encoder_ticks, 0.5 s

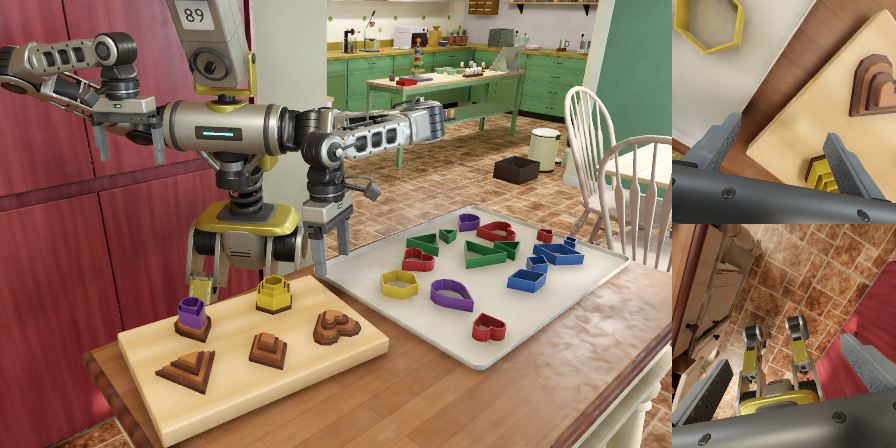R joints 127 36 -90 112 -54 98 -102, 325 -106 252, 0 0 -100, 0 -100 0, 110. L joints 118 64 -114 107 97 -90 113, 423 329 104, 3 9 -100, 95 -31 0, 84. Torso joints 401. Base. Camera 1271 460 546, -91 -13 -40, -15 99 1
3493,2457,1022,3317,1435,3168,892,110,3390,2774,754,3265,3147,1023,3328,84,401,0,0,2048

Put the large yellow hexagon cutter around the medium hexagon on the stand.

3493,2457,1022,3317,1435,3168,892,110,3381,3029,755,3290,3090,993,3123,84,401,0,0,2048
